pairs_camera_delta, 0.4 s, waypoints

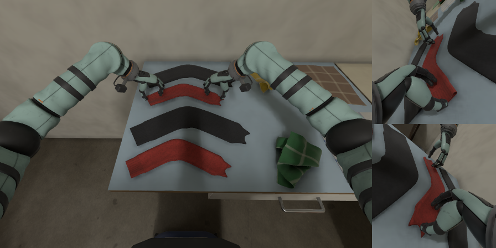R 111 -113 587, 0 58 82, -89 -38 27, 44, tips 13 11 104, 18 68 105, 4 68 105. L -126 -110 586, 0 58 82, -89 38 -27, 44, tips 13 -11 104, 18 -67 105, 4 -68 105. Base. Head 0 38. Camera 567, 0 -58 -82

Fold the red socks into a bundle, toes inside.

R: position x=-1 y=+6 z=+8 grip=+1 thumb thumb_x=+0 thumb_y=+0 thumb_z=+0 index index_x=+0 index_y=+0 index_z=+0 middle middle_x=+0 middle_y=+0 middle_z=+0 | L: position x=-1 y=+6 z=+9 grip=+1 thumb thumb_x=+0 thumb_y=-1 thumb_z=+0 index index_x=+0 index_y=+1 index_z=+0 middle middle_x=+0 middle_y=+0 middle_z=+0 | base forward=+0 left=+0 turn_left=+0.0 | head pan=+0.1 tilt=+0.0
